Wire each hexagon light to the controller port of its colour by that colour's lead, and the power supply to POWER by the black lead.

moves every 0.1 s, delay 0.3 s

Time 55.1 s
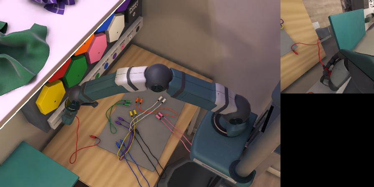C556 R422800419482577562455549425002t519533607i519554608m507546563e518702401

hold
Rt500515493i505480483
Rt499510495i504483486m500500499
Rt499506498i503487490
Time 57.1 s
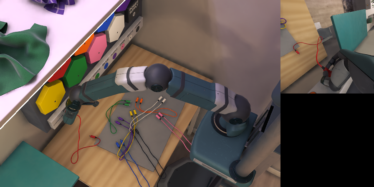C556 R422801420482576562457551425002t517532608i519554608m507546563e518702402

R497496500t500518490i505480483
R497495500
R496495499
R495494499
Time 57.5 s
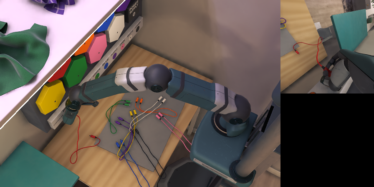C556 R422801420482576562457551425002t518533607i519554608m507546563e517703402

R495493499
R494493499
hold
R495495501
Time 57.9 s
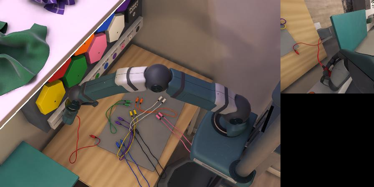C556 R422801419482577562458551425001t518533607i519554608m507546563e518703401

hold
hold
R495494500501498499500
R494493500501497498500
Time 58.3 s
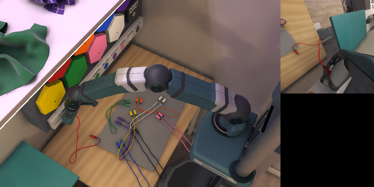C556 R422800419482577562458551425002t519533607i519554608m507546563e518703401

R494495501
R494495502501498500500
hold
hold
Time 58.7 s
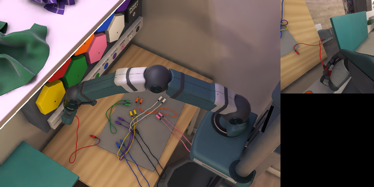C556 R421799419483577562461552424002t519533607i519554608m507546563e517703401

R495496502500500500500
hold
hold
hold
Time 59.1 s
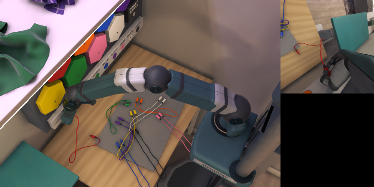C556 R421799419482576562463553424002t519533607i519554608m507546563e517704401

hold
hold
Rt498517491i505479482
hold
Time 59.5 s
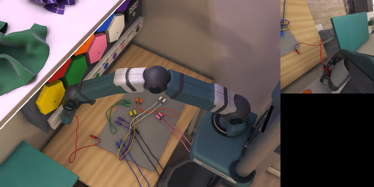C556 R421799419483576562463553424002t519533607i519554608m507546563e517704401

R497497501500499500500
R496498502501498499500
R496498502501498499500
R495499503501498499500
R493499504
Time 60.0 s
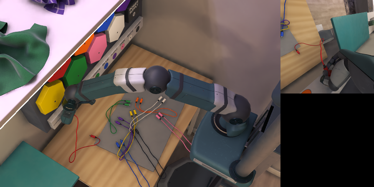C556 R421799419483576562463553424002t519533607i519554609m507546563e517705401

R492499504
R491498504t501519488i504481486
hold
R492498504
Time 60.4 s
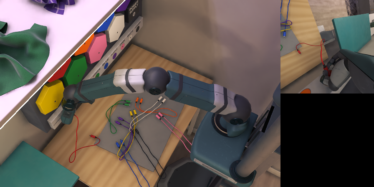C556 R421799419483576562467555423002t519533607i519554608m507546563e516706401

hold
hold
R496499502
R499500500t499517490i504482488
R500500500t499508496i501491495
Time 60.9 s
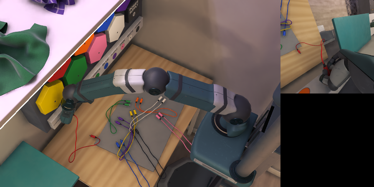C556 R420799419482576562467555423001t522534606i519554608m507546563e516707401

R500500500500500500500t500499500i501500500
Rt500497500i500502500
Rt500495501i500504500
Rt498490501i499512499m500499504
